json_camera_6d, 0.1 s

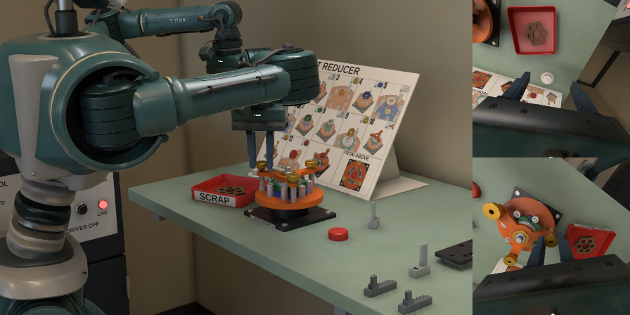R 53 10 1650, 4 96 27, -97 -2 22, 24. L -13 -122 1840, 5 96 26, -66 -17 73, 80. Base. Camera 554, -4 -96 -26
{"right": {"position": [0.053, 0.010, 1.650], "rotation": [-0.221, 0.271, -0.937, -0.974, -0.023, 0.224], "gripper": 0.024}, "left": {"position": [-0.013, -0.122, 1.840], "rotation": [-0.750, 0.209, -0.628, -0.660, -0.169, 0.732], "gripper": 0.080}, "base": [0.000, 0.000, 0.000]}

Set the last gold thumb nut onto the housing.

{"right": {"position": [0.053, 0.012, 1.650], "rotation": [-0.523, 0.249, -0.815, -0.851, -0.106, 0.514], "gripper": 0.017}, "left": {"position": [-0.013, -0.122, 1.840], "rotation": [-0.750, 0.209, -0.628, -0.660, -0.169, 0.732], "gripper": 0.080}, "base": [0.000, 0.000, 0.000]}
